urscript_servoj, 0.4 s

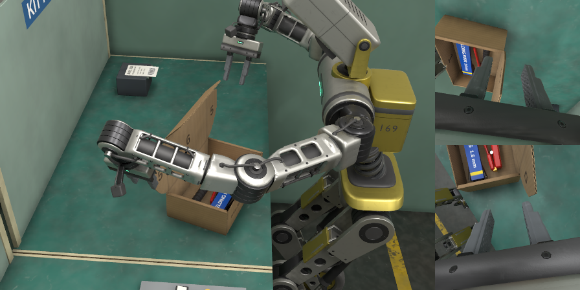R joints 89 49 -57 125 -76 91 5, 352 -105 258, 16 40 -90, 96 -28 5, 40. L joints 90 42 -68 48 102 -111 -94, 531 319 204, -15 -42 -90, 95 -30 -2, 40. Torso joints 355. Base. Camera 285 1234 1028, 6 -79 -60, -99 -10 3
servoj([1.5458, 0.8550, -0.9964, 2.1871, -1.3338, 1.5947, 0.0859]) # right
rq_move(163) # right
servoj([1.5711, 0.7341, -1.1923, 0.8461, 1.7870, -1.9381, -1.6399]) # left
rq_move(161) # left
set_torso([0.355])
set_base([0.000, 0.000, 0.0000])

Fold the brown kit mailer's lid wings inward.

servoj([1.3741, 0.9351, -1.0374, 2.0758, -1.4011, 1.5086, -0.1402]) # right
servoj([1.5653, 0.7481, -1.1882, 0.8677, 1.7927, -1.9382, -1.6144]) # left
